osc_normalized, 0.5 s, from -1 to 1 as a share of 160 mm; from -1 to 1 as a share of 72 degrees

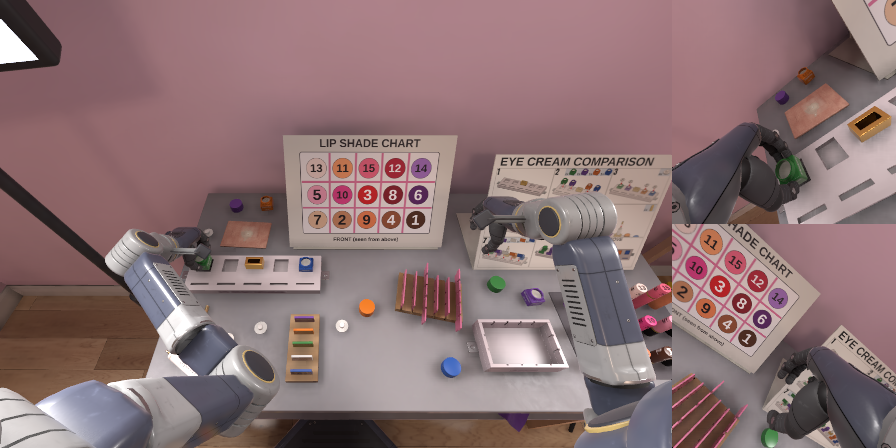R 484 -308 192, 0 0 -100, 100 0 0, 45, tips 15 17 124, 24 77 125, 6 76 125, -10 41 66, -21 39 60. L 511 341 53, 0 0 -100, -100 -1 0, 31, tips 15 -23 124, 24 -69 126, 7 -70 125, -10 -42 56, -22 -42 51. Base. Head 0 53. Camera 108 0 730, 60 0 -80, 0 -100 0

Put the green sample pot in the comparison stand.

[0.000, 0.000, 0.000, 0.000, 0.000, 0.000, 0.07, 0.000, 0.000, 0.000, 0.000, 0.000, 0.000, 0.000, 0.000, 0.000, 0.000, 0.000, 0.000, 0.000, 0.000, 0.000, 0.003, 0.001, -0.070, 0.000, 0.000, 0.000, 0.65, 0.000, 0.000, 0.000, 0.000, 0.000, 0.000, 0.000, 0.000, 0.000, 0.000, 0.000, 0.000, 0.000, 0.000, 0.000, 0.000, 0.000, 0.000, 0.000, 0.000]
